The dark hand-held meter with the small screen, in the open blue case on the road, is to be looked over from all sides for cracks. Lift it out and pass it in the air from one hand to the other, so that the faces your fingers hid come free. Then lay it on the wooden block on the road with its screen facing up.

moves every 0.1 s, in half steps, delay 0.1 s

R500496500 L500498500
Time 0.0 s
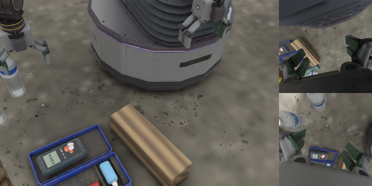C549 R419657409500600500589500545112e435554498 L554632420500600500590500544112e617563497

L500496502
Re498506502 L500496502e502506500
L500498502e502510500
R500498502 Le500508500
hold
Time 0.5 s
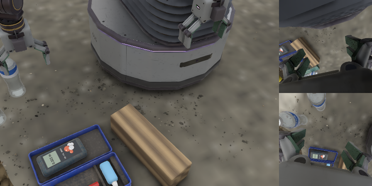C549 R419657409500600500589500545112e435555498 L554632420500600501590500544112e618564497

hold
hold
R514500486498508500500
R529502467498518502500
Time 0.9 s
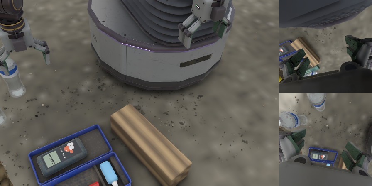C549 R419657409500600500589500545112e435555498 L554632420500600500590500544112e618564497

R547508447498532502500
R558512432498540502500
R564518428498546502500
R562522428496548504492
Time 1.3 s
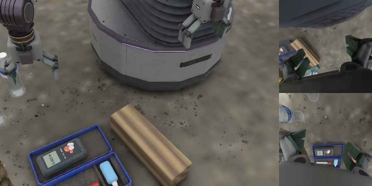C549 R429660396498600499598502522112e442562491 L554632420500600501590500544112e618564497

R562528430496550504500
R560532432496552504485
R556538437494554502500
R551542443494554502490
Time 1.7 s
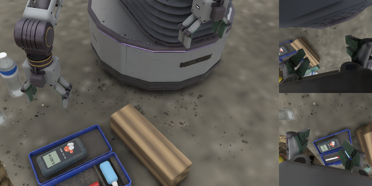C549 R442667382495600497599504483096e456569477 L553632420500600500590500544112e618564497

R545546449494554502500
R541550453494554502493
R537556459492554502500
R533558465492552502500
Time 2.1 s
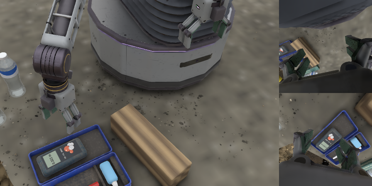C549 R451678371493600496584504446082e469572462 L554632420500600500590500544112e618564497

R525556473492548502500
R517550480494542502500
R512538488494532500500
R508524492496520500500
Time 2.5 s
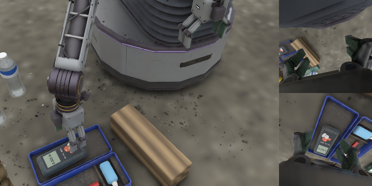C549 R456691365490599494561502421082e475570447 L554632420500600500590500544112e618564497

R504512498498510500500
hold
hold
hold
